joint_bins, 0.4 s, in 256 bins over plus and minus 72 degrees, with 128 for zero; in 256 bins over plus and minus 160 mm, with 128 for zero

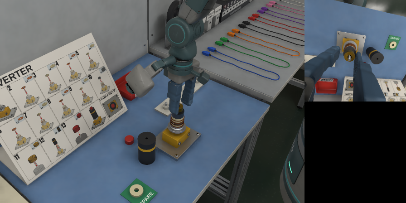R joints 7 40 118 10 22 9, 506 -45 150, 3 6 -100, 44 89 7, 42. Torso joints 337. Base. Camera 334 632 748, 26 -73 -64, -94 -34 1

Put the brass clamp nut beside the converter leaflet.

128 128 129 127 126 143 45 128 128 128 128
